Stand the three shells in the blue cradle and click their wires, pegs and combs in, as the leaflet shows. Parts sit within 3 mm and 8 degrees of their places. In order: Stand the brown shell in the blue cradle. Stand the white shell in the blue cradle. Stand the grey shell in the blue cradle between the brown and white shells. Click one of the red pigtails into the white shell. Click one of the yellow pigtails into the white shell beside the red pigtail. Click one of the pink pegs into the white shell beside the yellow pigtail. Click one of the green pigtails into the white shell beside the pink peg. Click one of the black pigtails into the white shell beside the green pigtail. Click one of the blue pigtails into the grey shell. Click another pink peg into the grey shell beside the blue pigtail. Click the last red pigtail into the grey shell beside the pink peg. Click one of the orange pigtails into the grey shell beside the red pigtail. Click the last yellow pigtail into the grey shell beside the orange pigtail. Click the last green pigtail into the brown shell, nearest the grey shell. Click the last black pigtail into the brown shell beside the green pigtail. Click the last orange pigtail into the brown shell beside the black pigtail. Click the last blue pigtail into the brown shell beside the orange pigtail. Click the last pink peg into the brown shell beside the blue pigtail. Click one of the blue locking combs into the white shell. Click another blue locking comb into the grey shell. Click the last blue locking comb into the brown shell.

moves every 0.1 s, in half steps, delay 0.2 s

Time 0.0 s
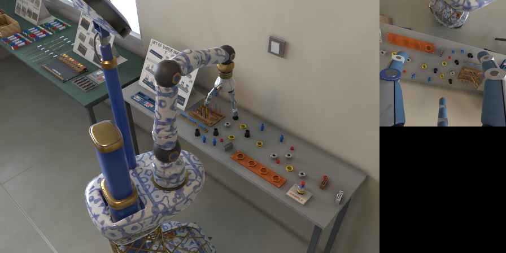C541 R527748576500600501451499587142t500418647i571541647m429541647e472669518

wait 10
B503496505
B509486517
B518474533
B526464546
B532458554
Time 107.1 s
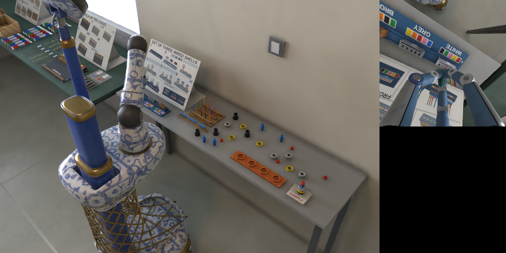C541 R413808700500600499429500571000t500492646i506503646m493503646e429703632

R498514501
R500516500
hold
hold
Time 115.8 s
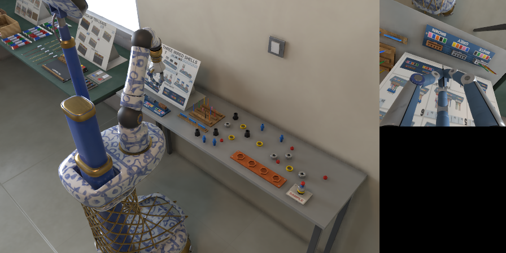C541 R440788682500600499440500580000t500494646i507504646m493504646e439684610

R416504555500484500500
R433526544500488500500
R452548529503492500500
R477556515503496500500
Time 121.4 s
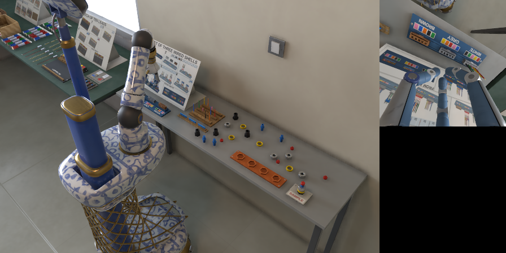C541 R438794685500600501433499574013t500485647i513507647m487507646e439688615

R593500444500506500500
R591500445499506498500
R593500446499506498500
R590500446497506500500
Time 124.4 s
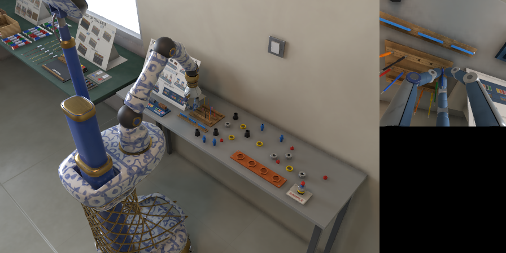C541 R491812654500600500443500582006t500490647i509505647m490505646e463691604

Rt500505500m504498500
Rt500502498i497498498m503499498
Rt500504496i493496495m507496495
Rt500507495i489494493m511494493
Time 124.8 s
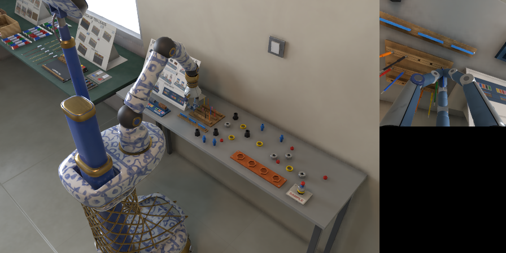C541 R491812654500600500443500582001t500493647i507504647m492505647e463691604

Rt500508495i489494493m511494493
Rt500508496m510494494
Ri490495494
hold
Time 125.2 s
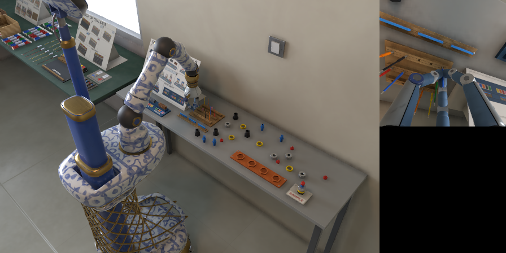C541 R491812654500600500443500582000t500493646i506503646m493504646e463691604

hold
R502482499
R502462499
R500438500
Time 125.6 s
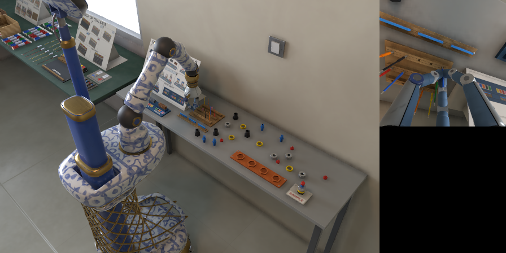C541 R491811654500600500443500582000t500493646i506503646m493504646e463690603

R497420502
R480416510
R460424523500498500500
R432450537498494501500
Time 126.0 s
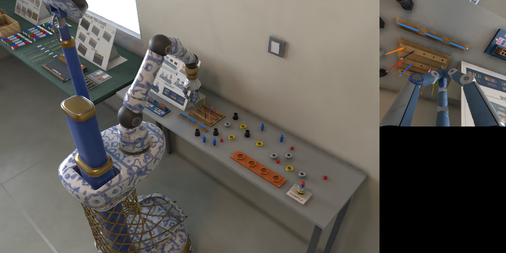C541 R489795654500600500443500582000t500493646i506503646m493504646e457684598

R411478548498492501500
R405496553500492500500
R402500553500492500500
R401500551501492502500
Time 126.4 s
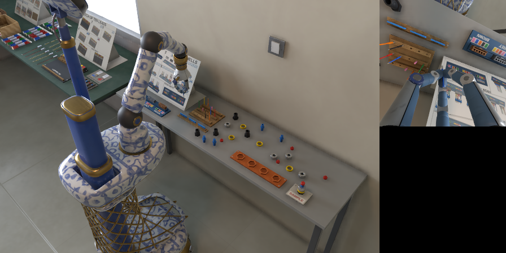C541 R474789662500600500439500579000t500493646i506503646m493504646e451681598

R402500553501492502500
R402500553500492500500
R400500554500492500500
R402500553501492502500
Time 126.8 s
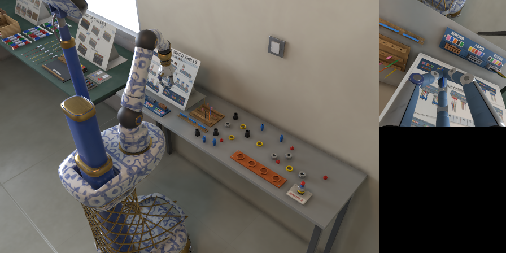C541 R450789675501600500434500575000t500493646i506503646m493504646e443683607

R403502552501492502500
R416518545501494502500
R432538537501496502500
R463552521
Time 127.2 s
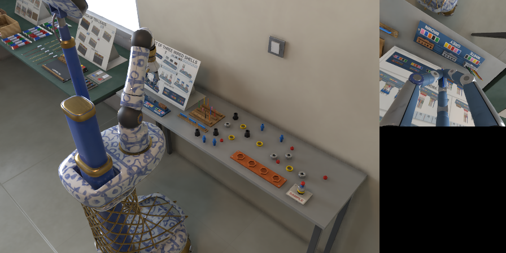C541 R430790686500600500430500571000t500493646i506503646m493504646e437687616

R486558505
R499552498t500506497
R502538499
R502518499
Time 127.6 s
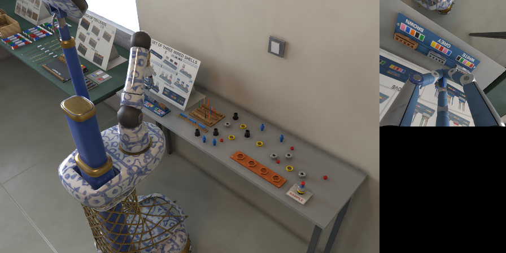C541 R425802689500600500429500571000t500493646i506503646m493504646e436693622

R502504499
hold
R500500500
hold
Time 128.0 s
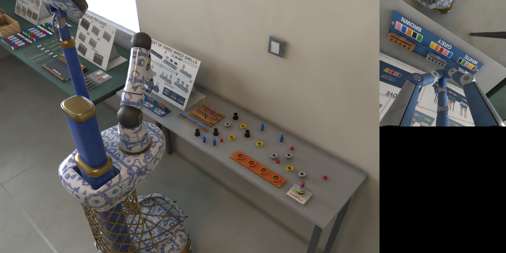C541 R425805689500600500429500571000t500493646i506503646m493504646e436694623

hold
R500500497
R500502497
R500504500
R500508503
R501508502
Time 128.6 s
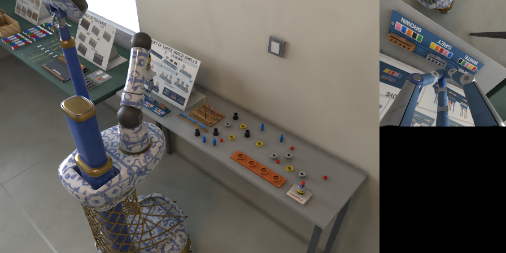C541 R425805688500600500429500571000t500493646i506503646m493504646e436694623

R500506500
hold
hold
R500500500
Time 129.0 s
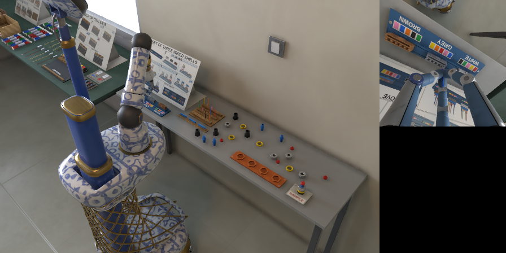C541 R425806689500600500429500571000t500493646i506503646m493504646e436695624

hold
R500502500
R502508499
R502516499
R500518500
R500518500m511494493
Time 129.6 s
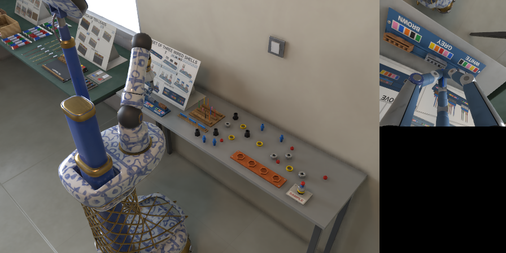C541 R425808688500600500429500571000t500493646i506503646m493504646e436696625

R500516500
R502518499
R502518499498500501500
Rt500508496i490495494m510495495
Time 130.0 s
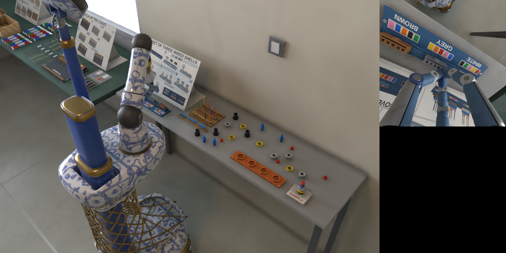C541 R425810689500600501429499571000t500492646i506503646m493503645e436697626

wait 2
R500510500t500504498i495497497m505497497
R500506500t500499500i500500501m501500500
Ri501501500m499500500
Rt500498500i501501500m499501500
Rt500498500i502501500m498501500
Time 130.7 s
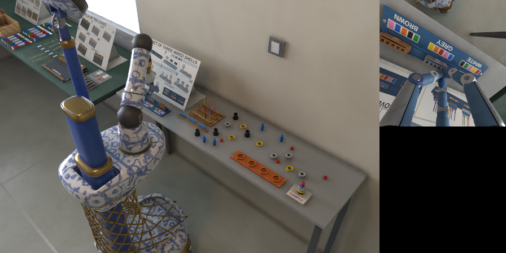C541 R425810689499600500429499571001t500492646i507503646m492504646e436697626

Rt500497500i502501500m498501500
Rt500497500i503502500m497502500
Rm498501500
Rt500498500i503502500m499501500
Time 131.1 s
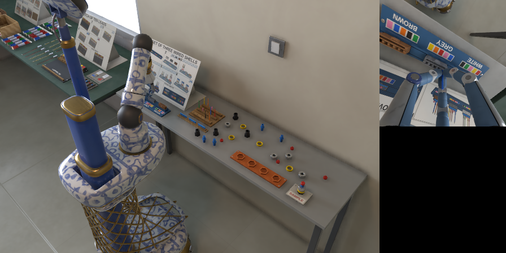C541 R425811689499600500429499571006t500489646i509504646m490505646e436697626

hold
R502496499t500497501i503502501m498502501
R502482499
R499464498t500498500i502502500
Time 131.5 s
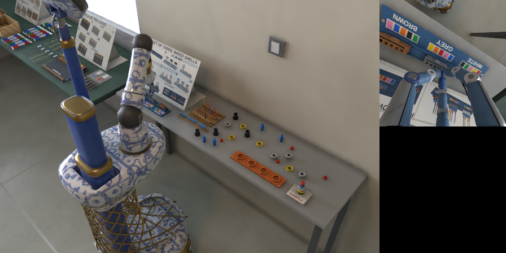C541 R425811689499600500429499571011t500486646i512506646m488506646e436697626

R499440498t500499500m498501500
R505424496m499501500
R527434479500502500500
R552454460499504498500
